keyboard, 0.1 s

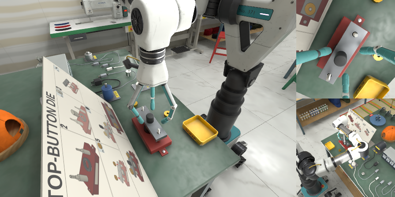R 6 365 335, 0 100 0, 88 0 48, 65, tips 0 -39 199, 34 20 199, -34 19 199. Base. Camera 444, -1 65 76, 100 2 0

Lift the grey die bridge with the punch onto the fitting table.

> f2
